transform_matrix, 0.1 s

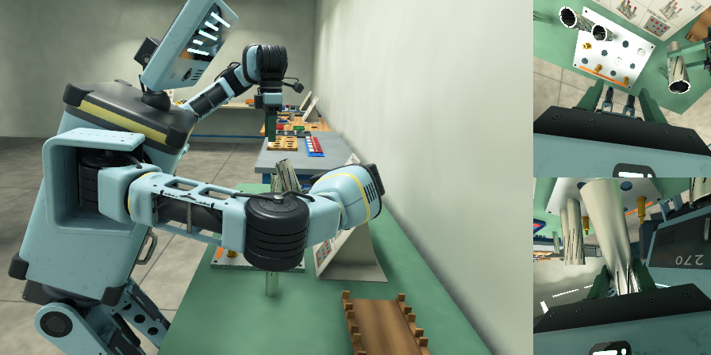R 453 -60 229, -57 71 -42, -72 -68 -15, 41. L 399 80 371, 1 1 -100, 3 -100 -1, 62. Base. Camera 277 -885 542, 11 95 -29, 99 -11 2
right matrix: 0.389 -0.721 -0.574 0.453 -0.212 -0.676 0.705 -0.060 -0.897 -0.152 -0.416 0.229; gripper: 0.041
left matrix: 1.000 0.025 0.005 0.399 0.025 -1.000 0.015 0.080 0.006 -0.015 -1.000 0.371; gripper: 0.062
base: 0.000 0.000 0.000

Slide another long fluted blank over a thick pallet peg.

right matrix: 0.264 -0.777 -0.572 0.438 -0.152 -0.619 0.771 -0.022 -0.953 -0.116 -0.281 0.230; gripper: 0.031
left matrix: 1.000 0.025 0.005 0.399 0.025 -1.000 0.014 0.081 0.006 -0.014 -1.000 0.371
